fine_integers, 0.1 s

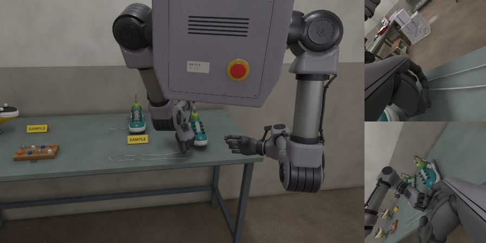R 311 -41 945, -23 97 0, 91 21 -36, 10, tips 16 29 109, 22 64 110, 5 43 75, -11 40 66, -27 37 60. L 391 146 817, 3 -4 -100, 78 62 0, 0, tips 16 -41 108, 21 -52 109, 5 -45 63, -12 -43 56, -28 -40 51. Base. Camera -674 -36 1496, 89 16 -43, 19 -98 3
31050,-4099,94525,-12250,-10676,-7572,1032,1561,2853,10866,2245,6423,10951,500,4348,7464,-1129,4001,6620,-2700,3744,6004,39067,14591,81721,13496,27893,-288,0,1613,-4101,10773,2130,-5179,10867,500,-4490,6294,-1179,-4305,5596,-2780,-4040,5069,0,0,0

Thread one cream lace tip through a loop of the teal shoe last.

30962,-4065,94492,-12253,-10666,-7571,1006,1558,2869,10864,2221,6435,10956,500,4269,7415,-1128,3998,6553,-2705,3665,5956,38531,12357,82112,10217,28407,-1244,0,1617,-4552,10545,2130,-4882,10663,500,-4492,6285,-1163,-4261,5633,-2759,-4048,5062,-5,14,0
